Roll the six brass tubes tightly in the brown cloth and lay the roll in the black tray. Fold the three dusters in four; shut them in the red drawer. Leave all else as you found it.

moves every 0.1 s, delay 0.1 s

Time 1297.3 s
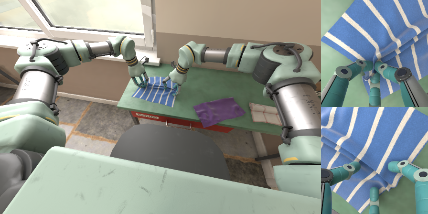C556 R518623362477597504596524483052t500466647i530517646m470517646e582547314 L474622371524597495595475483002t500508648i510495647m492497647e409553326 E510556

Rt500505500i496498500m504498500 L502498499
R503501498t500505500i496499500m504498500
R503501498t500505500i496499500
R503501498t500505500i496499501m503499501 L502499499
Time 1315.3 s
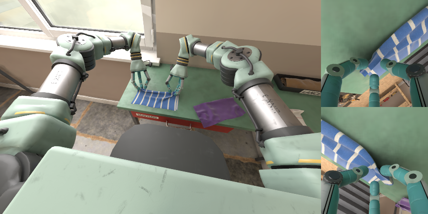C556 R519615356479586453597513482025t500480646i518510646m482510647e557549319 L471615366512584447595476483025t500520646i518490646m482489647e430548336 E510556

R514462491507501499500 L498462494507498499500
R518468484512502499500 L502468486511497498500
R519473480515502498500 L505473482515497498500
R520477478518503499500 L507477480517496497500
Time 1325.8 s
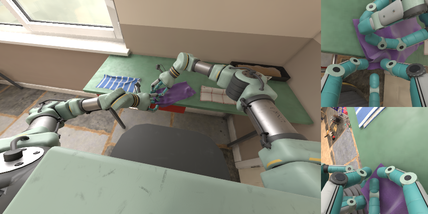C556 R491619358433571478567571521012t500486647i512507646m488507647e573564315 L494622342560568542556427540022t500520646i516490646m484491647e391591304 E510556

L500502499t500496500i496503500m505503500e503511494
R501500498 L501501499t500496500i496503500e503508496
Ri501501501 L501500500t500496500i496502500m505503500
Lt500496500i496502500m505503500
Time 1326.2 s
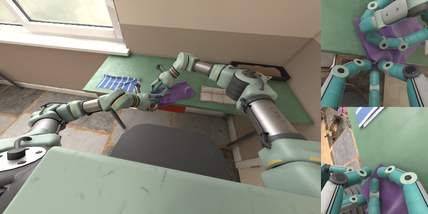C556 R491619358433571478567571521012t500486647i512507646m488507646e573564315 L494623342560568542556427540011t500514646i512493647m489494647e392594303 E510556

Rm498504502 L501498500t500496500i496502500m505503500
L501497500t500496501i496503500m505503500
Lt500496501i495503500m505503500
L501496500t500495500i495503499m506503499
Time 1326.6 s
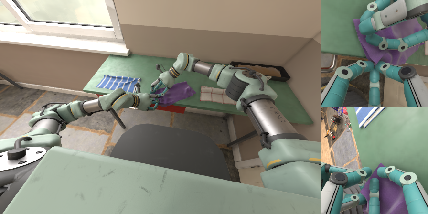C556 R491619358433571478567571521012t500486647i512507647m488507647e573564315 L494623342560568542556427540001t500510647i508496647m494497647e392594302 E510556

Rm498504501 L501497500t500494499i494503499m506503499
L501497500t500493499i493504499
L501498500t500492499
Lt500496498i495503497m506504497
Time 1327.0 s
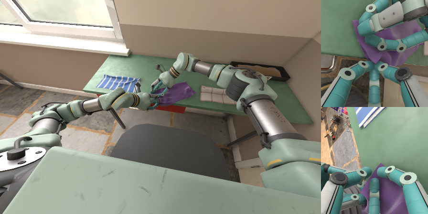C556 R491619358433571478567571521012t500486647i512507647m488507646e573564315 L494622342560568542556427540000t500508649i507496649m494497649e392594303 E510556

Lt500489494i486508491m514509491
Lt500483490i479513485m521513485
Lt500480488i475515482m525515481
hold
Lt500481489
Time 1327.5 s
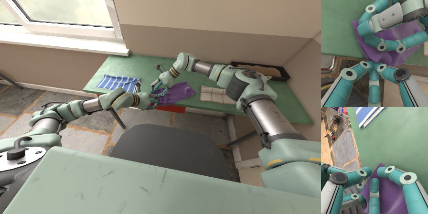C556 R491619358433571478567571521012t500486647i512507647m488507646e573564315 L495622342560568542556427540000t500506648i506498648m495497649e392594303 E510556

hold
hold
Ri500501500
hold
Rm498503502
hold
hold
Rm498504502
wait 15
Ri500501501m498504501
hold
hold
Rm497504501
Ri501502500
hold
hold
Rm498504502
hold
hold
hold
Rm498504502
hold
hold
hold
hold
hold
Ri501501501
hold
hold
L499498498
L497498497
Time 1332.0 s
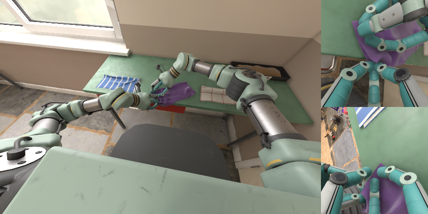C556 R491619358433571478567571521012t500486647i512507647m488507647e573564315 L495622342560568542556427540000t500506648i506497649m495496649e392594303 E510556

L494497494
L493497492
L492497491
L493499492
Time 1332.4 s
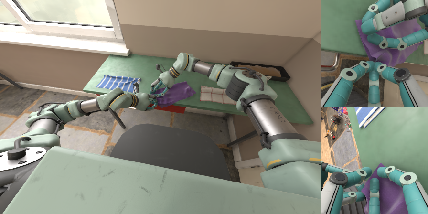C556 R491619358433571478567571521012t500486647i512507647m488507647e573564315 L493622341560568542556427540000t500506648i506497649m495496649e390593302 E510556

L494502493
L496505494e497508490
Ri500501500 L498506495e502518486
L499506496t500498499i497501498m501502498e506526482
